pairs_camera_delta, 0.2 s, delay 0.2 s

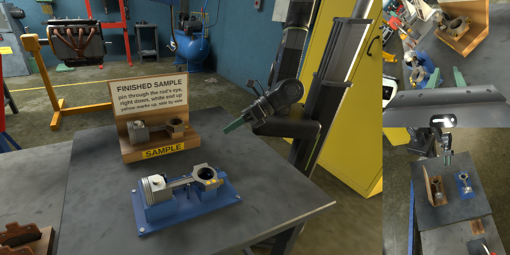R 118 7 680, -82 54 17, 16 -8 98, 32. Base. Camera 465, 1 -85 -52

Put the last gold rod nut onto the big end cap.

position x=-6 y=-75 z=+61 rotation rx=-5.2 ry=+18.9 rz=+1.3
